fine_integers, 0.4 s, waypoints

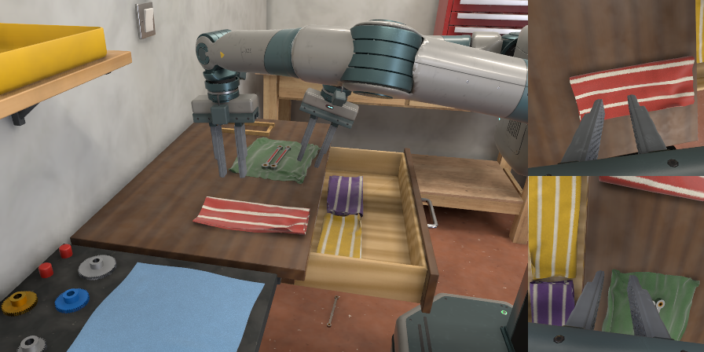R 587 63 887, 28 0 -96, 96 -4 28, 34. L 737 241 921, -8 -1 -100, -100 1 8, 34. Base. Camera 492 1058 1333, 19 -88 -45, -98 -21 1
58741,6307,88730,21098,20315,3005,3411,73683,24110,92108,21682,-21805,-810,3431,0,0,0

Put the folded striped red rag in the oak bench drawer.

58070,23517,85524,21820,21657,1989,3411,77773,28220,90183,21611,-21767,-342,3431,23,-17,0
